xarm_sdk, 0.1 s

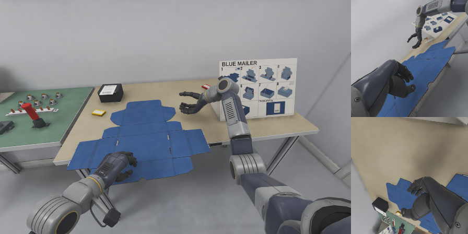R 716 -218 968, 62 79 -6, 9 -15 -98, 50, tips 15 14 124, 21 79 125, 4 80 126, -12 80 122, -28 82 109. L 436 53 898, 42 -31 -85, -69 51 -52, 12, tips 15 -33 124, 21 -60 125, 4 -61 126, -12 -61 122, -28 -63 109. Base. Camera 115 -22 1361, 76 -20 -62, -26 -97 0
right.set_servo_cartesian([715.8, -217.7, 967.7, -93.6, -9.3, -37.5])
right.set_gripper_position(446)
right.move_thumb(15.1, 13.9, 124.4)
right.move_index(21.3, 78.8, 125.4)
right.move_middle(4.0, 79.9, 125.6)
right.move_ring(-12.4, 80.2, 121.8)
right.move_little(-27.6, 82.3, 109.4)
left.set_servo_cartesian([436.4, 53.4, 897.9, -148.6, 0.0, -126.4])
left.set_gripper_position(105)
left.move_thumb(15.3, -33.4, 124.5)
left.move_index(21.0, -59.9, 125.0)
left.move_middle(4.1, -60.6, 125.5)
left.move_ring(-12.5, -61.2, 121.8)
left.move_little(-27.8, -62.8, 109.2)
base.move(0.0, 0.0, 0.0)

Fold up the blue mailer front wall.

right.set_servo_cartesian([717.7, -217.6, 966.3, -93.7, -9.2, -37.4])
right.set_gripper_position(448)
right.move_thumb(15.1, 13.8, 124.4)
right.move_middle(3.9, 79.7, 125.6)
right.move_ring(-12.4, 80.1, 121.7)
right.move_little(-27.5, 82.3, 109.4)
left.set_servo_cartesian([438.2, 53.3, 896.8, -148.6, 0.0, -126.4])
left.move_thumb(15.4, -33.4, 124.2)
left.move_index(21.0, -60.1, 125.1)
left.move_middle(4.1, -60.4, 125.8)
left.move_ring(-12.5, -61.1, 121.8)
